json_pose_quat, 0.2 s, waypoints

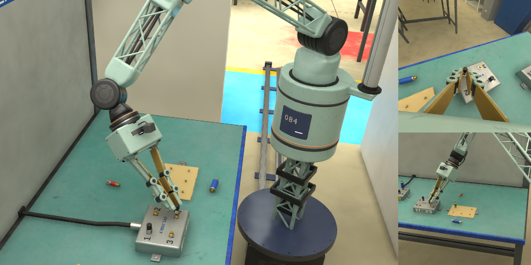R 903 -7 965, 4 71 -71, 100 -7 -1, 12. Base. Camera 1625 582 1771, -69 -49 -53, -60 80 5
{"arm": {"position": [0.903, -0.007, 0.965], "rotation": [0.264, -0.678, -0.627, -0.276], "gripper": 0.012}, "base": [0.000, 0.000, 0.000]}

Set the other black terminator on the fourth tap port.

{"arm": {"position": [0.903, -0.007, 0.962], "gripper": 0.000}}
